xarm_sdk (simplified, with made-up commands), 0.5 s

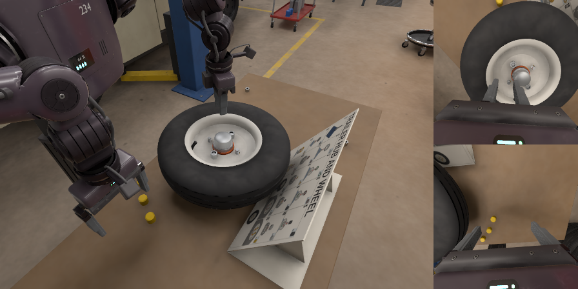R 338 -260 221, -1 1 -100, -25 -97 -1, 110. L 435 102 242, 1 -1 -100, 60 -80 1, 32. Base. Camera 624 -442 664, -25 66 -71, 95 32 -4
right.set_servo_cartesian([338.3, -259.8, 221.2, -179.7, 1.0, -14.4])
right.set_gripper_position(850)
left.set_servo_cartesian([434.9, 102.5, 242.4, 179.5, -0.1, 36.6])
left.set_gripper_position(247)
base.move(0.0, 0.0, 0.0)

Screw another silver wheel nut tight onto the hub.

right.set_servo_cartesian([338.2, -260.1, 221.2, -179.7, 0.9, -14.4])
left.set_servo_cartesian([428.4, 248.4, 227.2, 179.8, 0.1, 49.6])
left.set_gripper_position(278)
